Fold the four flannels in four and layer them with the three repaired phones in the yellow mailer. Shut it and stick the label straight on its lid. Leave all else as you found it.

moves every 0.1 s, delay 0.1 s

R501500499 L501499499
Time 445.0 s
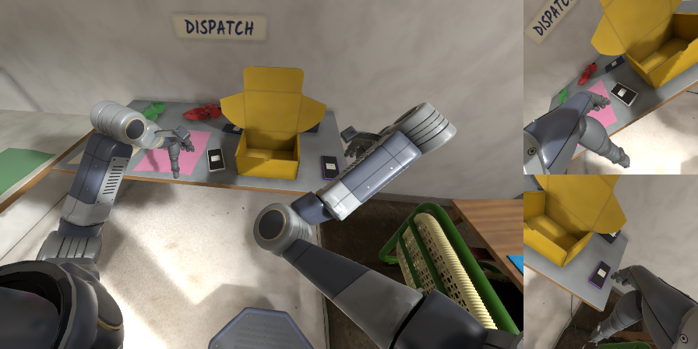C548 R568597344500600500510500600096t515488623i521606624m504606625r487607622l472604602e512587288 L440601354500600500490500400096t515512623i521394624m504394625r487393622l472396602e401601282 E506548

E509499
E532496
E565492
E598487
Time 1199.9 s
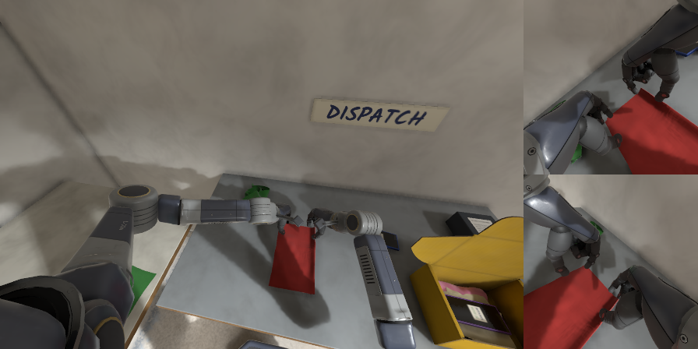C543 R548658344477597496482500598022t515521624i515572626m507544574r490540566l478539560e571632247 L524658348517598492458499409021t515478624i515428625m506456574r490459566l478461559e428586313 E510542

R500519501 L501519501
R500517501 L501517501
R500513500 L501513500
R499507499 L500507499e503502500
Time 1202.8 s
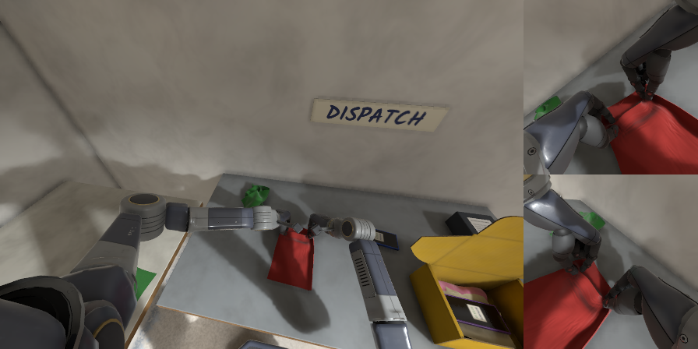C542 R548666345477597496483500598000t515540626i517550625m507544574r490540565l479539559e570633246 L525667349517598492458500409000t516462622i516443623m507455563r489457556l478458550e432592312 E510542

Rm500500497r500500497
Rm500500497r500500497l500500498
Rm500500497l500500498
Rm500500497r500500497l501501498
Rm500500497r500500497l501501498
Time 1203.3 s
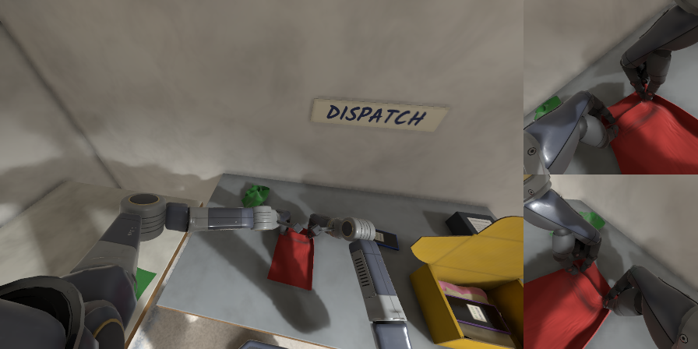C542 R548666345477597496483500598000t515540626i517549625m507544569r490540561l479540556e570633246 L525667349517598492458500409000t516462622i516443623m507455563r489457556l478458550e432592312 E510542

Rm500500497l500501498
Rm500500497r500501497l500500498
Rm500500497l500500498
Rl500501498
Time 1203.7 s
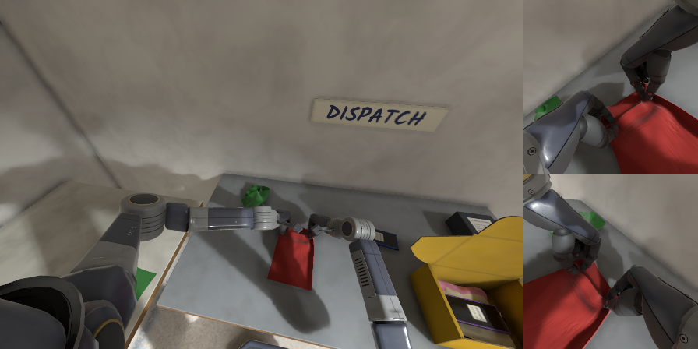C542 R548666345477597496483500598000t515540626i517549625m507544565r490540558l479541553e570633246 L525667349517598492458500409000t516462622i516443623m507455563r489457556l478458550e432592312 E510542

Rm500501498r499501499
R500500499 L499499500
R500498499r499502499 L499497500
R500496499 L500495499i500503500
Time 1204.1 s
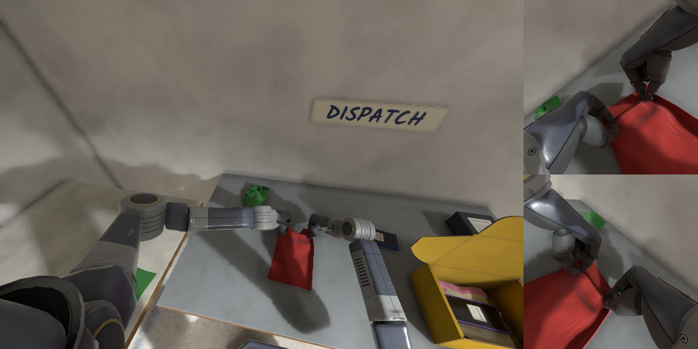C542 R548666345478597496483500598000t515540625i517550625m507545563r490541556l478542551e570633246 L525667349517598492458500409000t516461622i516444623m507455563r489457556l478458550e432592312 E510542

R499495498 L500494498
R499494498 L500494498
R500493498 L499494498t501497499i501503499
R500494498 L499494499
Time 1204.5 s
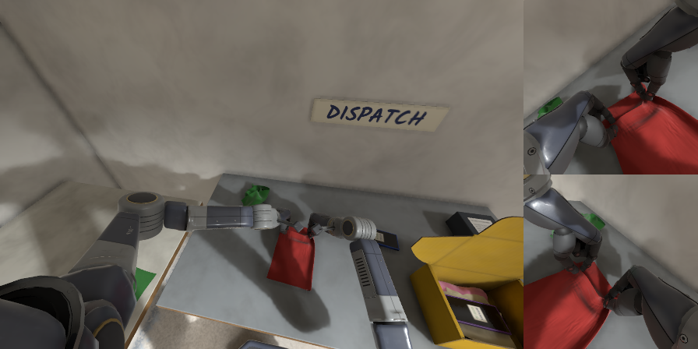C543 R548664344478597496483500598000t514540625i517550625m507545563r490543556l478542551e570633245 L525665348517598492458500409000t515460622i516445623m507455563r489457556l478458550e431591312 E510542

R500496499 L500495499
R500498499 Li500503499
R500498499 L500499499
Rt501507498i501497499m500500501
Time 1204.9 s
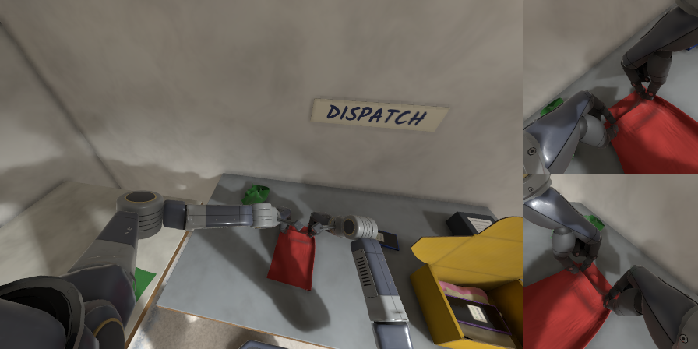C543 R548663344478597496483500598000t514540625i517550625m507545563r490543556l478542551e570633246 L525663348517598492458500409000t516460622i517445623m507455563r489457556l478458550e430590312 E510542

Rt501505498i500498499m500499504r500499503l501499503
Ri501498499m500499506r500498505l501498504
Rt501505498m500499506r500498506l501498505
Rt501506498i501495499r500499502l500500502
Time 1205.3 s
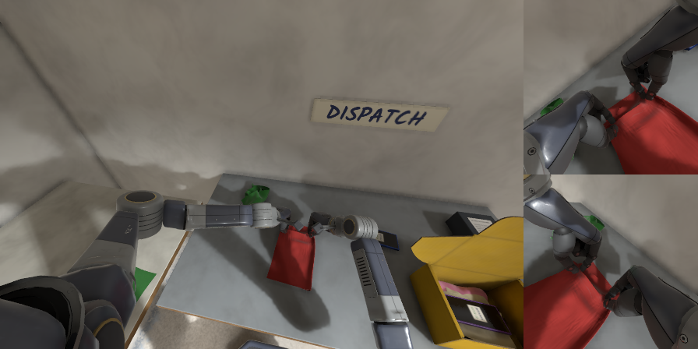C543 R548663344477597496483500598000t514541625i517552626m507544567r490541560l479540554e570633246 L525663348517598492458500409000t516460622i517445623m507455563r489457556l478458550e430590312 E510542

R499498500500499501500t501501499i500499500m500500502r500500502l500500502 L500500499500500499500
R498497500500499502500t501492500i499508501m500500503r500500502l500500502 L500499499500500498500
R497496500499499503500t501485500i498517501m499500504l501499503 L499499499499500498500
R496496501499499504500t500486500i498515500m499500504r500500502 L499499499499500498500
